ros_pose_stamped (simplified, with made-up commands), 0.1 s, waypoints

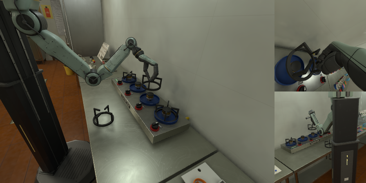R 708 151 276, 10 -28 -95, 99 -9 13, 1, tips 21 46 148, 27 67 150, 7 65 150, -16 58 144. Base. Camera 689 -642 603, -8 87 -48, 99 11 4
pose: {position: {x: 0.7084, y: 0.1508, z: 0.2759}, orientation: {x: 0.735, y: 0.661, z: -0.056, w: 0.139}}
gripper: {position: 0.0008}
thumb: {thumb_x: 0.0210, thumb_y: 0.0460, thumb_z: 0.1476}
index: {index_x: 0.0273, index_y: 0.0669, index_z: 0.1504}
middle: {middle_x: 0.0074, middle_y: 0.0650, middle_z: 0.1497}
ring: {ring_x: -0.0160, ring_y: 0.0579, ring_z: 0.1439}
base: {forward: 0.0000, left: 0.0000, turn_left: 0.000}

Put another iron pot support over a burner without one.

pose: {position: {x: 0.7081, y: 0.1510, z: 0.2765}, orientation: {x: 0.738, y: 0.657, z: -0.057, w: 0.140}}
gripper: {position: 0.0000}
thumb: {thumb_x: 0.0235, thumb_y: 0.0877, thumb_z: 0.1245}
index: {index_x: 0.0256, index_y: 0.0364, index_z: 0.1345}
middle: {middle_x: 0.0066, middle_y: 0.0501, middle_z: 0.1408}
ring: {ring_x: -0.0153, ring_y: 0.0581, ring_z: 0.1443}
base: {forward: -0.0001, left: 0.0000, turn_left: 0.000}
